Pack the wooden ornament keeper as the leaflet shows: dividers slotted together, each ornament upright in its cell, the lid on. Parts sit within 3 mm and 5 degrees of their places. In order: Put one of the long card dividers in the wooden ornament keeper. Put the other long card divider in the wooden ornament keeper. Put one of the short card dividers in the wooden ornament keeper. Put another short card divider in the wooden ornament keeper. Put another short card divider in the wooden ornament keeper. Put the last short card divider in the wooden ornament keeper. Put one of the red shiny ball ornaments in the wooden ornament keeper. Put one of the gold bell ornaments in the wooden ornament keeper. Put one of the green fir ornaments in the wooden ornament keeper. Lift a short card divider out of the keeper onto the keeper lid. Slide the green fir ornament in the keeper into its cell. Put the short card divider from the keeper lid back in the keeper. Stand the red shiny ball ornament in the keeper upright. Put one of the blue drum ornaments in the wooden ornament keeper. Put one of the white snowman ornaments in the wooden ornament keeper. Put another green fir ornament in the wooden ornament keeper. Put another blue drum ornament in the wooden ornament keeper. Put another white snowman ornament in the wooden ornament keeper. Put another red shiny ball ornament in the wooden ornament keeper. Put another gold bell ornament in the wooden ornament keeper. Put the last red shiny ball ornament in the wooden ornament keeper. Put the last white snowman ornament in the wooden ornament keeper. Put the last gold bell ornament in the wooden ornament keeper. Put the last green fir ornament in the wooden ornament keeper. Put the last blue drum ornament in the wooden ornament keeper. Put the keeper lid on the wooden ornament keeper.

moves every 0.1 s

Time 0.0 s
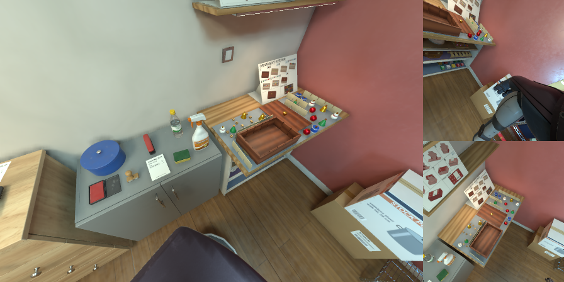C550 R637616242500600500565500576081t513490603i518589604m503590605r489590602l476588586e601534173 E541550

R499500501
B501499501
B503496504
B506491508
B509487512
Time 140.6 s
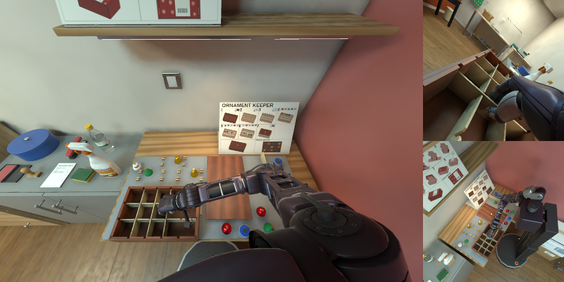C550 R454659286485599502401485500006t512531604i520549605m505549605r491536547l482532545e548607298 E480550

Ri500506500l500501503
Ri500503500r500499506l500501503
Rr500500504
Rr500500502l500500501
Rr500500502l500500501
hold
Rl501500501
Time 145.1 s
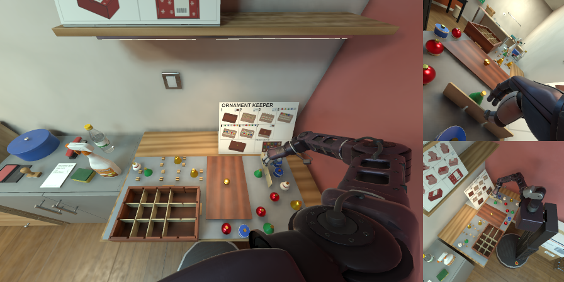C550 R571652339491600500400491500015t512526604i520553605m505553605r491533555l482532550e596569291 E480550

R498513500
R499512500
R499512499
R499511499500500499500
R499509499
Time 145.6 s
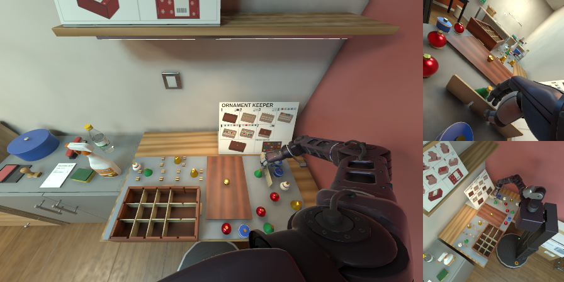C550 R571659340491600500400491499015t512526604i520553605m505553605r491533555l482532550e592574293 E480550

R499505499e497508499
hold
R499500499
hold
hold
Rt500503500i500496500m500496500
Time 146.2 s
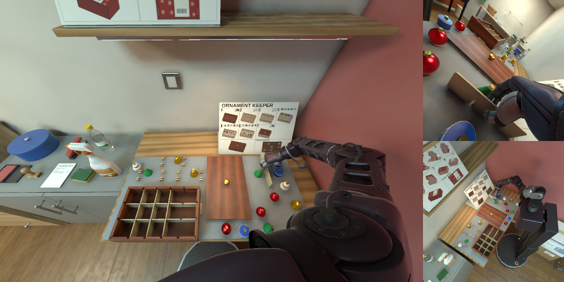C550 R571661340492600500400492499015t512526604i520553605m505553605r491533555l482532550e592576293 E480550

hold
Ri500496500m500495500
Rt500502500i500496500m500495500
Rt500502500i500496500m500495500
Rt500502501i500495500m500495500
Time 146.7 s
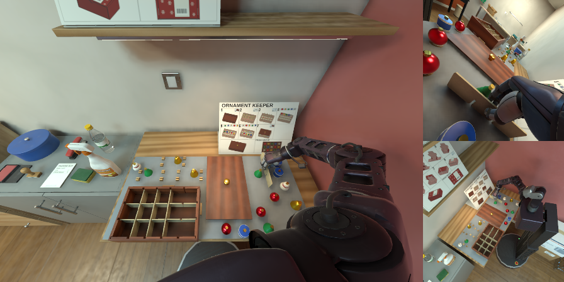C550 R571661340492600500400492499004t513530604i520546605m506545605r491533555l482532550e592576293 E480550

Rt500503501i500495500m500496500
Rt500504500
Rt501507497i499497498m499497498
Rt503523489i497490495m499490493r500500498l500501499
Rt505534479i495484491m498483489l500500498
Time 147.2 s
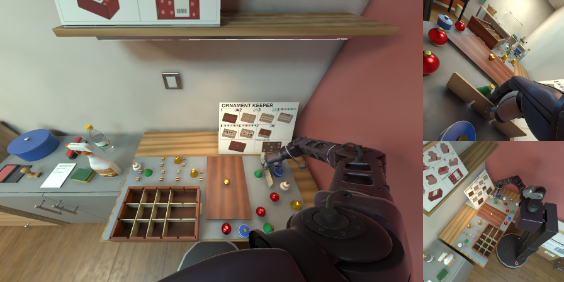C550 R571661340492600500400492499000t513533604i521543605m507543605r491534554l482533549e592576293 E480550

Rt506536477i494482490m497482488r500500497l501500498
Rm496481488l501500498
Ri495481490r500500498l501500498
Rr500500498l500500498
Rm498481487r500500498l500500498
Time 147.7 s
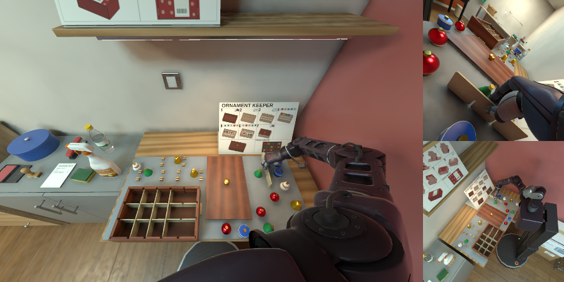C550 R571661340492600500400492499000t513534603i519543605m505543605r492533551l482533546e592576293 E480550

hold
R499498499i495481489r500500498l500501498
R499490499
R499480499
R497466499t506535478r500501499l500501499
R493456497
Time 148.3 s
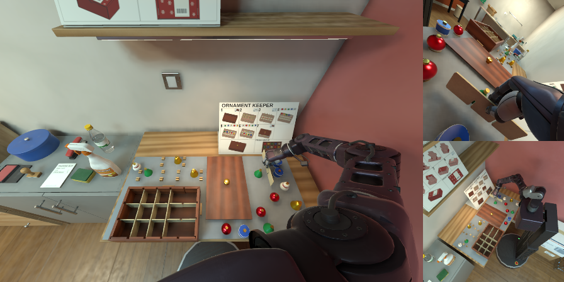C550 R571654339492600500400492499000t513533603i520543605m505543605r492534549l482534544e595571291 E480550

R482456490
R470463484
R456477477499500501500r500501499l500501499
R446489472
R440497469
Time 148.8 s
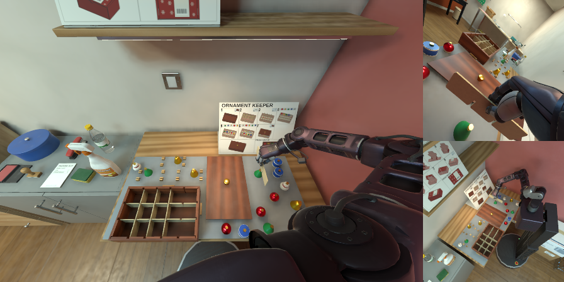C550 R558639333492600500400492499000t513533603i520542605m505543605r492535548l482535543e602559284 E480550

R440499468500500501500
R439500468r499501499
R440499468
R438499468
R439499468
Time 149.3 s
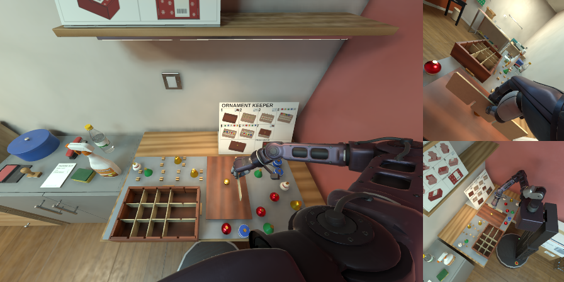C550 R525638315492600500400492499000t512533603i520542605m505543605r491536547l481535542e600564288 E480550

R439499469500501501500
R439500468
R439500468500500501500
R439499469
R440499469
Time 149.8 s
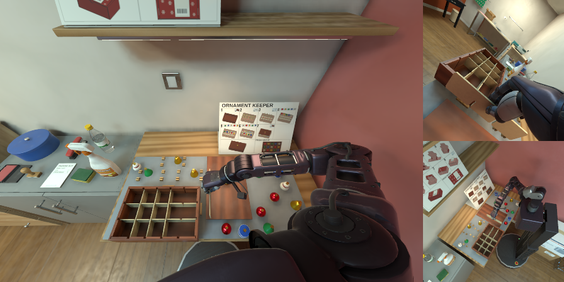C550 R498638301491600500400491499000t512533603i520542605m505543605r491536547l481535542e586580297 E480550

R442500469500501501500
R446500472
R454500476
R470504484
R483507490
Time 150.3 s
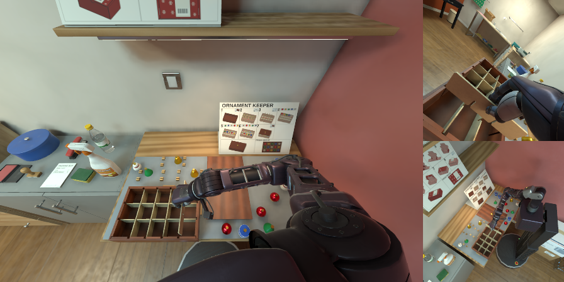C550 R471639287490599500401490500000t512533603i520542605m505543605r491536547l481535542e564598300 E480550

R494506495
R498503498
hold
hold
hold
Rt505534478l502497503
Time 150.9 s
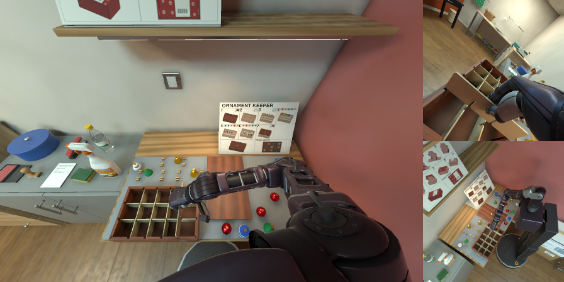C550 R469641286490599500401490500000t512533603i520542605m505543605r491536547l481535542e562600299 E480550

hold
hold
Ri495482490
hold
Ri495482490
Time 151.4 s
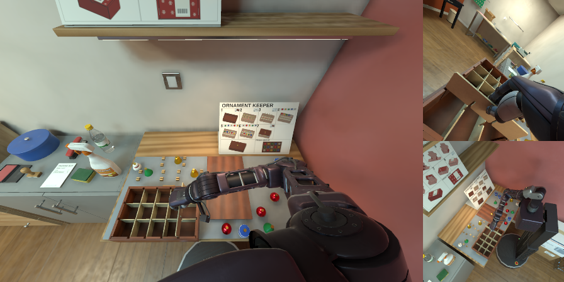C550 R469641286490599500401490500000t512534603i519543605m505543605r491536547l483532545e562600299 E480550

hold
hold
hold
R497503500500500503500
R496506500501500505500
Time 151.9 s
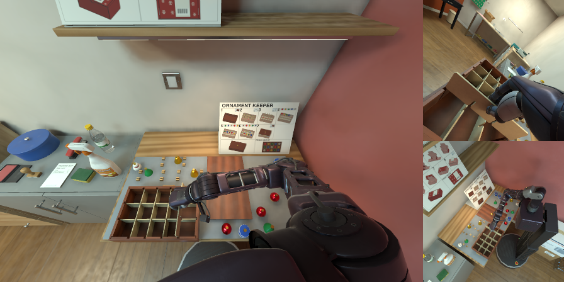C550 R469641286488599500401488500000t512534603i519543605m505543605r491536547l483532545e563600299 E480550

hold
R499502499500500502500
hold
hold
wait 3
R499503499
